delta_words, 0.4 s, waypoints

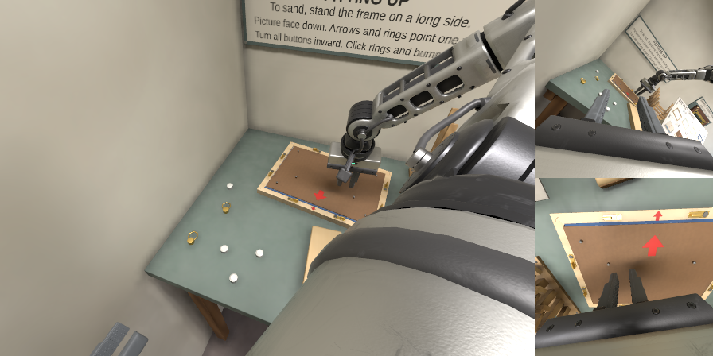R 209 467 438, 10 98 15, -96 5 27, 20. L -191 386 71, 37 0 93, 78 -55 -31, 49. Base. Head -47 46. Camera 537, 0 72 70, 100 0 0

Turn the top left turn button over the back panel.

R right 36 up 6 near 62 tipaway 2 cw 41 tipleft 11 L right 0 B500500500
